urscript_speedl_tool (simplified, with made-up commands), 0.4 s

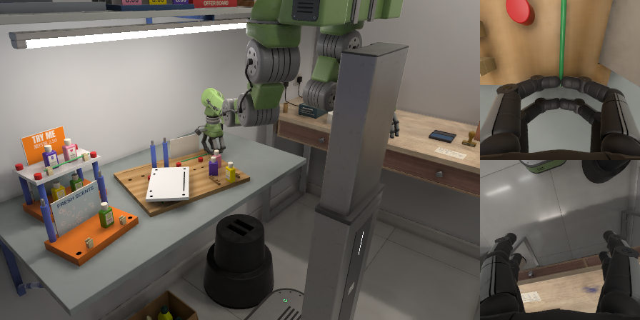R 643 551 1480, 0 100 0, -60 0 80, 126, tips 18 -74 147, 18 74 147, -18 74 147, -18 -74 147. L -105 661 1425, 0 100 0, -62 0 79, 0, tips 18 9 130, 18 -7 130, -18 -6 130, -18 6 129. Base. Camera 677, 1 44 90, 100 -2 0

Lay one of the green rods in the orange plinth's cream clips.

right: speedl(in_tool([0.000, 0.000, 0.000, 0.00, 0.00, 0.00]), a=5)
right: rq_move(0)
right: set_thumb([0.000, 0.000, 0.000])
right: set_index([0.000, 0.000, 0.000])
right: set_middle([0.000, 0.000, 0.000])
right: set_ring([0.000, 0.000, 0.000])
left: speedl(in_tool([-0.047, -0.056, 0.000, 0.00, 0.01, 0.24]), a=5)
left: rq_move(255)
left: set_thumb([0.000, 0.000, 0.000])
left: set_index([0.000, 0.000, 0.000])
left: set_middle([0.000, 0.000, 0.000])
left: set_ring([0.000, 0.000, 0.000])
set_base([0.000, 0.000, 0.000])
